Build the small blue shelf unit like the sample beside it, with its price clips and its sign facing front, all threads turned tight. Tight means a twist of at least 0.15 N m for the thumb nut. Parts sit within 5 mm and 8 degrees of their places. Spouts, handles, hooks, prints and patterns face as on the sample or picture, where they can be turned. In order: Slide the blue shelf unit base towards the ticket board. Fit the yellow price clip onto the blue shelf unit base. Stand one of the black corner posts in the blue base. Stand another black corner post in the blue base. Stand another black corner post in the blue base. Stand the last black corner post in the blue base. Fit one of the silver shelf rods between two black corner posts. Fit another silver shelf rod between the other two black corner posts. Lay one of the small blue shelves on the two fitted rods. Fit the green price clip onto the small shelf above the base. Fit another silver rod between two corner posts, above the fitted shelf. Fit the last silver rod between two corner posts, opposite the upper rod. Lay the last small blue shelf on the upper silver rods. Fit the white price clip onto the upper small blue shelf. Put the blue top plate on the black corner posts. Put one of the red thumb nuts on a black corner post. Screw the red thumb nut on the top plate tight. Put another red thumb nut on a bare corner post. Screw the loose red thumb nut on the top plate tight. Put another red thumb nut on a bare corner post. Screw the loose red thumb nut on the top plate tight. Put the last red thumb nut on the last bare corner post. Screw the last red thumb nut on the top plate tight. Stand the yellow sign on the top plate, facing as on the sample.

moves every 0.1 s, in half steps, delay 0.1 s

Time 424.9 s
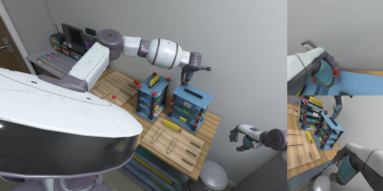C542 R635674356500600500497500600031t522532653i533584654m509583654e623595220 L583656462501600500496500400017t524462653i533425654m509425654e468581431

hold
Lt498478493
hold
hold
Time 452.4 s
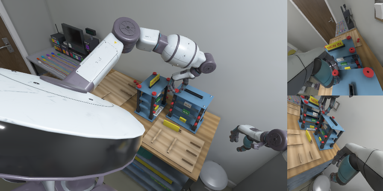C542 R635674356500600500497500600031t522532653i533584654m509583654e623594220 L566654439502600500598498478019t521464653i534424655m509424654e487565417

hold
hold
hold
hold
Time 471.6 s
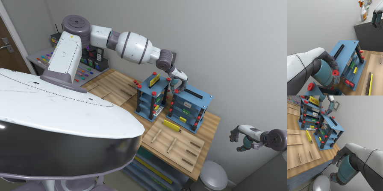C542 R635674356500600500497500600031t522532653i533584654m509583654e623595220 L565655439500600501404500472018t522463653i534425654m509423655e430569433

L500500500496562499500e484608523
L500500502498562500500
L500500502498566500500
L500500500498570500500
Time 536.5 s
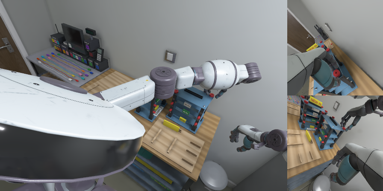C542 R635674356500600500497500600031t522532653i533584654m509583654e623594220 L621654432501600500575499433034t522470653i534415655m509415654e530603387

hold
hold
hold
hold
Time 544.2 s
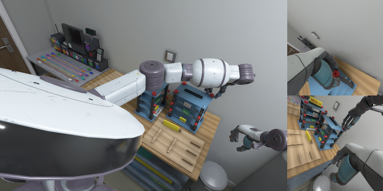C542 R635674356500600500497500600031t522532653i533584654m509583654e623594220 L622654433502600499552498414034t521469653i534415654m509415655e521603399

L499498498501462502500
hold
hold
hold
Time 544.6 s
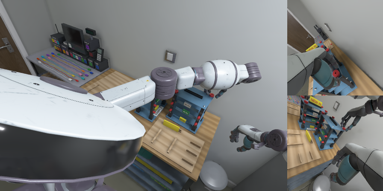C542 R635674356500600500497500600031t522532653i533584654m509583654e623594220 L622654433501600500574499433034t521469653i534415654m509415655e531603387

hold
hold
hold
hold
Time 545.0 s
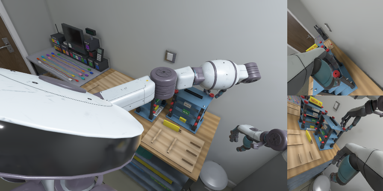C542 R635674356500600500497500600031t522532653i533584654m509583654e623594220 L622654433501600500574499433034t521469653i534415654m509415655e531603387

L500504502t500497500i500501500m500502500
L501506502t500494500i500505500m500505500
L502506500m500505500
L502504499t500495500i500505500m500506500
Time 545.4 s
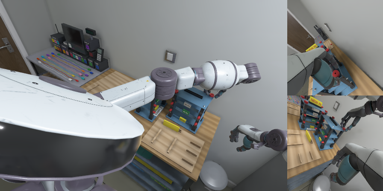C542 R635674356500600500497500600031t522532653i533584654m509583654e623594220 L622655433501600500574499433030t521467653i534416654m509417655e531603386

Lt500495500i500505500m500506500
Lt500500499i500505500m500501500
Lt500499499i499500500m500502499
L500502500500504500500t500493498i499501499m500504498
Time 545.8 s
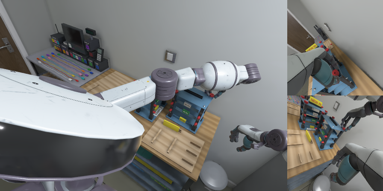C542 R635674356500600500497500600031t522532653i533584654m509583654e623594220 L622655433501600500574499433022t521464654i534422655m509421655e531603386

L502500500500520500500t501487498i499503499m500506498
L500500500500540500500t501488498
L498500501500560500500i499505499e430492586
L498500501498576500500t500489497i499506498m499507497
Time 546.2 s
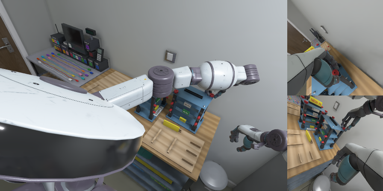C542 R635674356500600500497500600031t522532653i533584654m509583654e623594220 L622655433500600500563500423020t522461653i534421655m509421655e526604393

L498502500498586500500t500488496i499507498m499508497
L498500500498594500500t500487496e403492586
L498500500498598500500
L498500501496598499500e403498571
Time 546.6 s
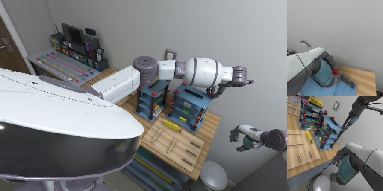C542 R635674356500600500497500600031t522532653i533584654m509583654e623595220 L622655432500600500507500400019t522462653i534422654m508422655e508602411

L498500501496600499500
L498500501497600497500e416512552
L500500502497594497500
L500500502497586497500e446504528
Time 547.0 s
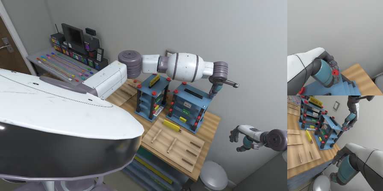C542 R635674356500600500497500600031t522532653i533584654m509583654e623595220 L621655432499600500438500421019t522462653i534422654m508422655e490602424

L500500502497580497500
L500500502496576499500
L501500502496574499500
L501500502497572497500e507526496
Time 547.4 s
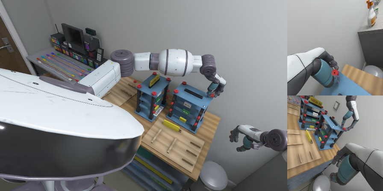C542 R635674356500600500497500600031t522532653i533584654m509583654e623595220 L621655432499600500405499470019t522462653i534422654m508422655e482605428

L501500502499572498500
L501500502498572500500
L502500500498574501500
L502500500498576501500
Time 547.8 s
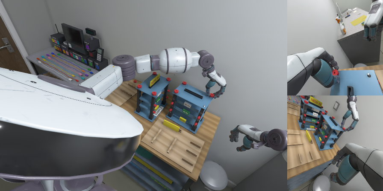C542 R635674356500600500497500600031t522532653i533584654m509583654e623594220 L621655433500600500403501523019t522462653i534422655m508422655e486611426

L502500499498564500500
L502500499500534500500
hold
hold
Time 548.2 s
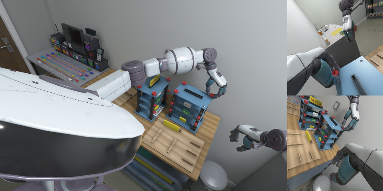C542 R635674356500600500497500600031t522532653i533584654m509583654e623594220 L621655433501600499421502562019t522462653i533423654m508423654e497613419

Lt499488497i499504499m500505498
Lt499493498i500502499m500503499
L500498498t500499500i500501500m500501500
L500496498t500501500i500499500m500499500
hold
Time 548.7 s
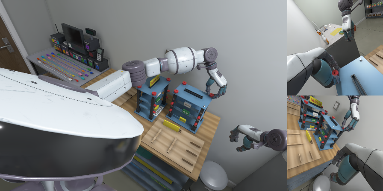C542 R635674356500600500497500600031t522532653i533584654m509583654e623594220 L621655433500600499421501562021t522463653i534422654m508422655e498613418

L500494500t500500499i500499500m500499500
Lt500500499i500498500m500499500
L500496500500490500500t500504500i500495500m500495500
L500500500500472502500t500506500i500494500m500494500
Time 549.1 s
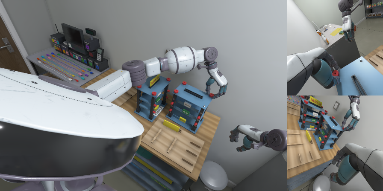C542 R635674356500600500497500600031t522532653i533584654m509583654e623594220 L621654433500600499421501562024t522465653i534421655m508421655e498612418

L500500500500452500500
L500500500500436500500t500502500
L498500500500428500500m501499500
L498498500500428498500t500499500e450474529
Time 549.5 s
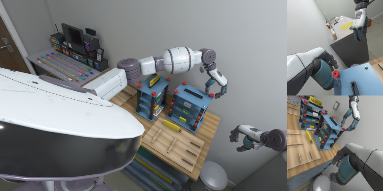C542 R635674356500600500497500600031t522532653i533584654m509583654e623594220 L621654433499600499406500533035t521470653i534415655m508415655e489613424

L500500498500428498500e464478520
L500502498500428498500
L502500499502426499500
L502498500502426500500
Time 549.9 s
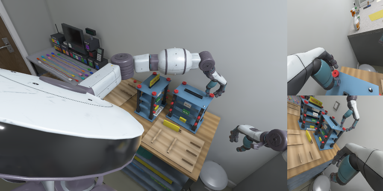C542 R635674356500600500497500600031t522532653i533584654m509583654e623595220 L621654432500600498402500480034t522469653i534415655m509415655e482608428

L500500498502422500500
L500500498502414500500
L502498499502408500500e559478467
L504500499501404502500
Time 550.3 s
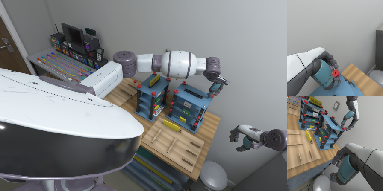C542 R635674356500600500497500600031t522532653i533584654m509583654e623595220 L621654432501600498429499429034t522469653i534415655m509415655e486604426

L504500499503402503500
L502504499503400503500e596496435
L502502500503400503500
L502498500501400504500
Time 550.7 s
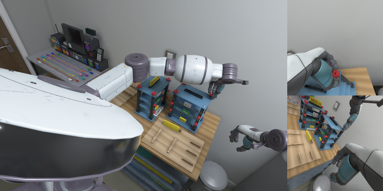C542 R635674356500600500497500600031t522532653i533584654m509583654e623594220 L622654432502600498493498400034t522469653i534415655m509415655e503602415

L500500498501408504500e599502406
L499502496501422504500
L499500498501432502500e580492408
L499498498501448502500
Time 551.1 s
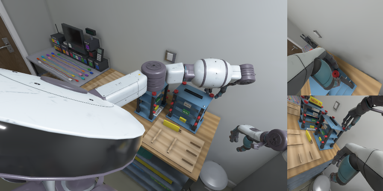C542 R635674356500600500497500600031t522532653i533584654m509583654e623595220 L622654433502600499556498417034t522469653i534415655m509414655e523603398

L499496498501472502500
L499504498
hold
hold
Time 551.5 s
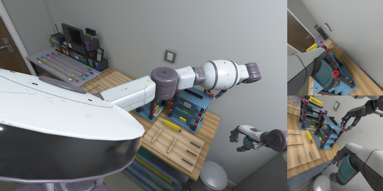C542 R635674356500600500497500600031t522532653i533584654m509583654e623595220 L622654432501600500575499434034t522469653i534415655m509414655e531602386

hold
hold
hold
hold
